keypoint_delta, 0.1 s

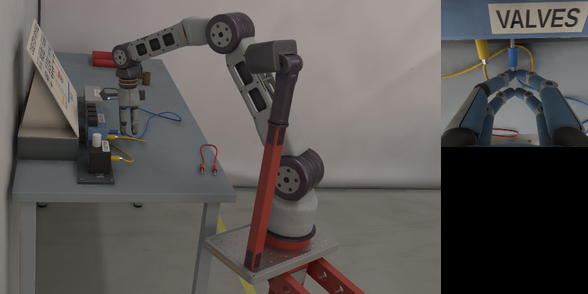R -209 696 1764, 8 100 2, -24 0 97, 0, tips 19 -5 148, 18 10 149, -18 7 147, -18 -7 147. Base. Camera 1596, 5 38 93, 99 -13 0

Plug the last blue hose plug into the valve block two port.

R500500500t500503499i500496499m500493499r500507499 B500500500
